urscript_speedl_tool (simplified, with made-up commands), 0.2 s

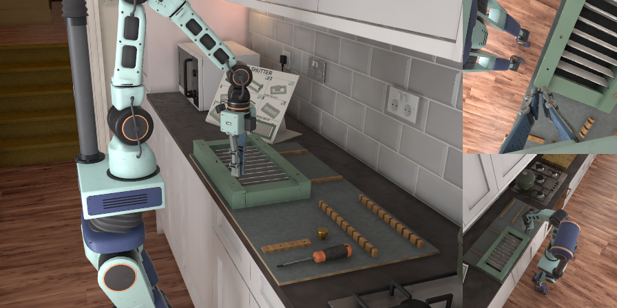R 23 576 1353, 0 100 0, 57 1 82, 7. Base. Camera 712, 0 36 93, 100 -1 0

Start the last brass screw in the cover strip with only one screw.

speedl(in_tool([0.095, 0.084, 0.005, 0.01, 0.00, -1.31]), a=5)
rq_move(255)
set_base([0.000, 0.000, 0.00])
